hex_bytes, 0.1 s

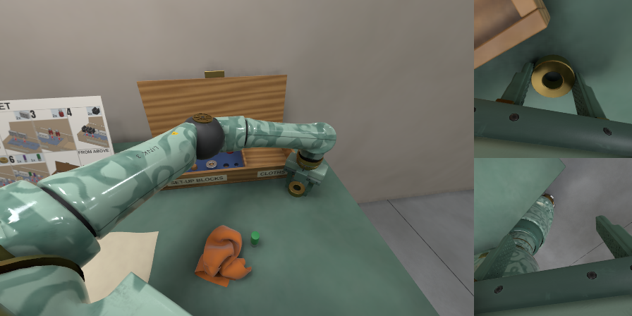R 352 238 -10, 0 100 0, 90 0 -43, 110. L 202 469 356, -1 100 0, 83 1 -55, 53. Base. Head 26 43. Camera 1345, 0 68 73, 100 0 0

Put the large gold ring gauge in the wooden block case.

8008008008008008000007F98078018008008009B8800800800800800
